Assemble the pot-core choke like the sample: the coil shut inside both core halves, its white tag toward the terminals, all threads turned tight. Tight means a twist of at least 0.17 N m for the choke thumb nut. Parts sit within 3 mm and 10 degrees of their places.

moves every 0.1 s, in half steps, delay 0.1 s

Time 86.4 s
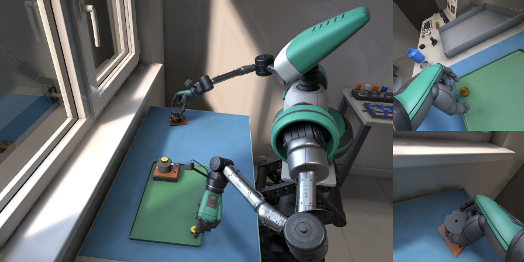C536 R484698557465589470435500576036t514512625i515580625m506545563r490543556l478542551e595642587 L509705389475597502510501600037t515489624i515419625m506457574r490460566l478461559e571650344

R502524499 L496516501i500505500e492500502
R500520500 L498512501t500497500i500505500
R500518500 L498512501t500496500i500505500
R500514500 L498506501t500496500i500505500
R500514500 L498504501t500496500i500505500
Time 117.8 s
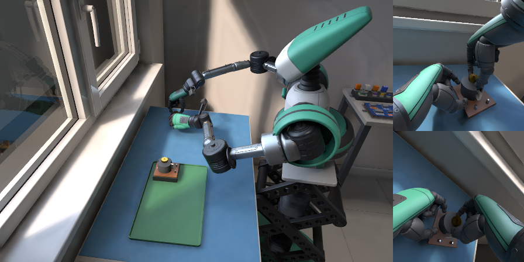C536 R483700557501600502400501498016t514525624i515568625m506545564r490542556l478541551e587636584 L484708549478569569597525505025t516481624i515426626m506456574r490460566l479461560e527666434

R497500503498418501500t501499500m500500505r500499506l501499505
R497502503500416500500m500500505 Lt486514499
R497502503500412500500m500500505r500499503l500500502
R496502501499402498500m500499503r500500502l500500502
R498502501499412498500m500500502r500500502
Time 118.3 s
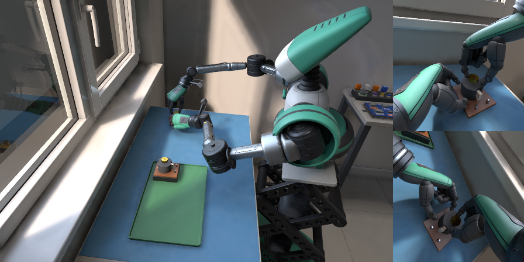C536 R483700558500600502427501431017t515524624i515569625m507543571r490540563l478540557e581641581 L484708549478569569597525505025t516481624i515426626m506456574r490460566l479461560e527666434

R498502499500448500500m500500502r500500502
Rr500500502l501500502
hold
hold
hold
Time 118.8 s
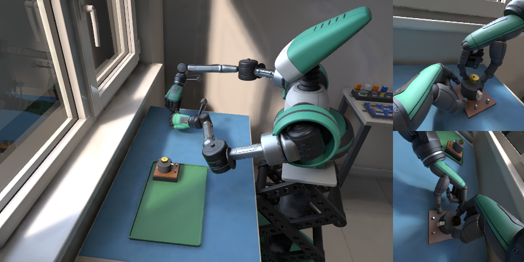C536 R483700558499600502460501408017t515524624i515569625m507543574r490540566l479539559e571643573 L484708549478569569597525505025t516481624i515426626m506456574r490460566l479461560e527666434

R497502503500504500500t500502500i500498500e503492503 Lt486513499
R499502502500508500500t500507500i500493500
R499500504500518500500t500509500i501491500
R499502502500530500500t500504499i500496499m500501499r500500499l500500499
R499504504500556500500t500505498i501493497m500500497r500500497l500500497
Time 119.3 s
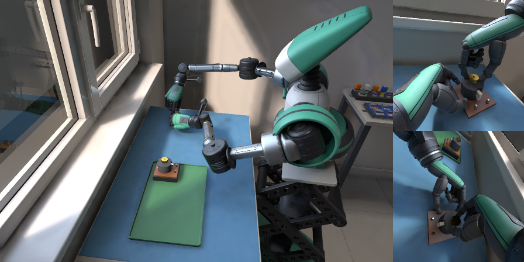C536 R483700558499600502455501411010t515529624i515566626m507543574r490540566l479539560e573642574 L484708549478569569597525505025t517481624i515426626m506456574r490460566l479461560e527666434

R499504504500582500500t501508497i501490496
R501502502499592502500i502491498m500500497r500500497l501500497e559472543
R500500500499588502500t502508498i501490498m500500497r500500497l501501498
R500502500499582502500m500500497l501501498
R498502499498580501500i501490497m500500497r500500497l500500498
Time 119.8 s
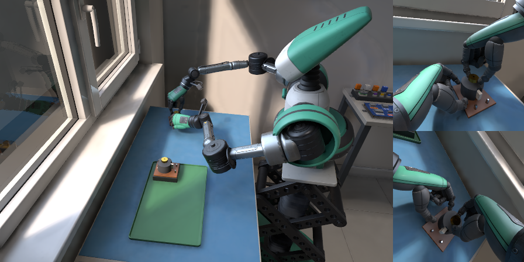C536 R483700558500600502407501464009t514531623i515565625m507544570r490540562l479540555e587636584 L484708549478569569597525505024t516480624i515426626m506456574r490460566l479461560e527666434

R498502501498582501500m500500497l500500498 Lt486513499
R498502501501584502500t503509498m500500497r500501497l500500498
R496502499501594502500
R496502499500608500500m500500497r500501498l500501498
R496502499500620500500
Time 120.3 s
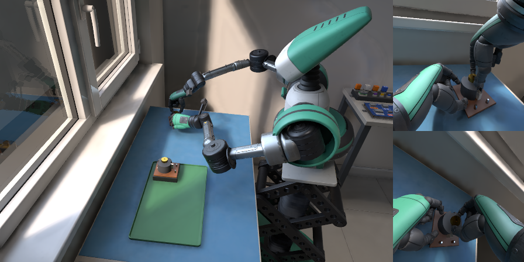C536 R483700558500600500408500540009t514530624i515563625m507544566r490541558l479540553e582635582 L484708549478569569597525505024t516480624i515426626m506456574r490460566l479461560e527666434

R494502500502624499500 Lt486513500
R494502502502626499500i501493498m500501499r499501499l500501499e411514423
R494502502502626499500
R494502502502622499500
R494502502502614499500t507512497i501495499r500502499
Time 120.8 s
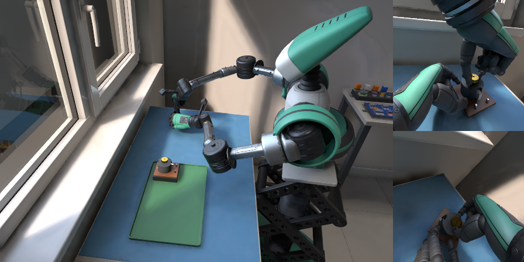C536 R483700558499600500493500600011t512528624i515562624m507544563r490542556l478542551e562640563 L484708549478569569597526505024t516480624i515426626m506456574r490460566l479461560e527666434

R494502502502598499500 L500522500
R499504502501558498500t507513497
R501504502499522498500t505512497i501493498
hold
Lt485514499
